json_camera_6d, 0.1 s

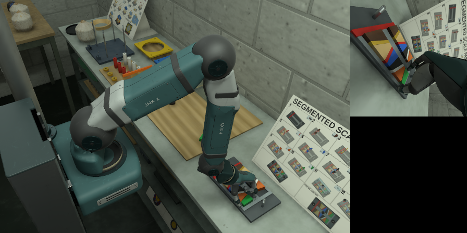R 242 279 1055, 23 90 37, 84 -38 40, 34, tips 15 14 124, 15 80 126, 6 45 69. Base. Camera 939, -2 -76 -65
{"arm": {"position": [0.242, 0.279, 1.055], "rotation": [-0.494, -0.215, 0.843, 0.839, -0.375, 0.395], "gripper": 0.034, "thumb": [0.015, 0.014, 0.124], "index": [0.015, 0.080, 0.126], "middle": [0.006, 0.045, 0.069]}, "base": [0.000, 0.000, 0.000]}

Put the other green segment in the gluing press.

{"arm": {"position": [0.242, 0.277, 1.055], "rotation": [-0.493, -0.215, 0.843, 0.839, -0.375, 0.395], "gripper": 0.033, "thumb": [0.015, 0.013, 0.124], "index": [0.015, 0.080, 0.126], "middle": [0.006, 0.044, 0.073]}, "base": [0.000, 0.000, 0.000]}
